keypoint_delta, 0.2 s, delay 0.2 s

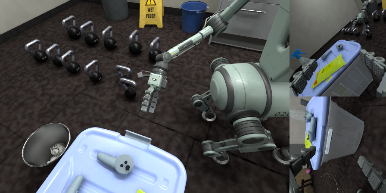R -24 559 387, -32 56 -77, 22 83 51, 116. L 169 411 -34, -75 16 65, 64 43 63, 116. Camera 967, -5 76 65, 100 6 0

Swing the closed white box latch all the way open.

done
